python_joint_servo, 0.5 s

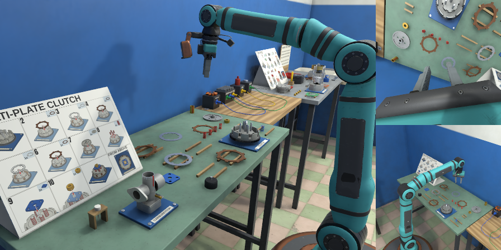R joints 25 1 81 1 93 -43, 620 -256 273, 7 -2 -100, -31 95 -4, 40. Camera 379 972 494, 23 -91 -34, -97 -26 2
arm.servo_j([0.434, 0.020, 1.421, 0.013, 1.621, -0.751])
arm.gripper.move(0.040)

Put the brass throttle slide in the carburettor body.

arm.servo_j([0.579, 0.155, 1.418, 0.042, 1.392, -1.299])
